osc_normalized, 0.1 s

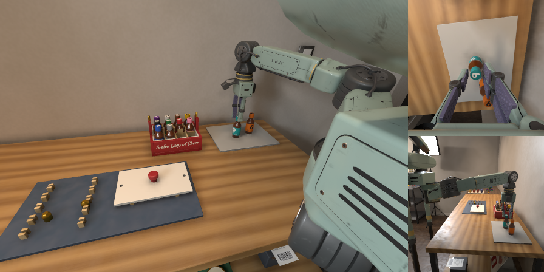R 786 -114 109, 0 0 -100, 100 -9 0, 30. Base. Camera 131 222 418, 83 -24 -50, -26 -97 3

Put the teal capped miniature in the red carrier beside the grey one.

[0.000, -0.004, 0.001, 0.000, 0.000, 0.000, 0.50, 0.000, 0.000, 0.000]
